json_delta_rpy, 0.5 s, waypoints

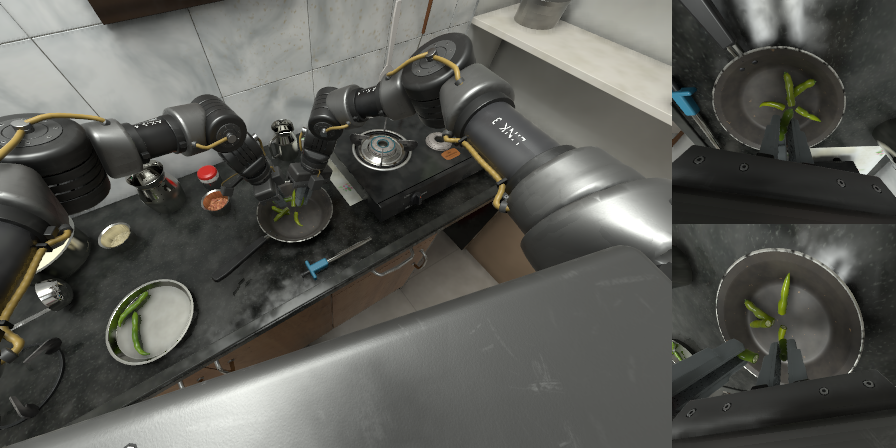R 588 -60 69, -12 36 -92, 21 -90 -38, 10. L 586 -4 97, 4 -26 -97, 100 -5 6, 13. Base. Head -17 58. Camera 116 -20 681, 51 -15 -85, -29 -96 0

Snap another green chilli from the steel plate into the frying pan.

{"right": {"position": {"x": -0.5, "y": 2.3, "z": -4.1}, "rotation": {"roll": 0.1, "pitch": 0.1, "yaw": 0.1}, "grip": 0.08}, "left": {"position": {"x": 1.1, "y": -1.0, "z": 3.0}, "rotation": {"roll": -0.1, "pitch": -0.1, "yaw": 0.0}, "grip": 0.08}, "base": {"forward": 0.2, "left": 0.0, "turn_left": 0.0}}
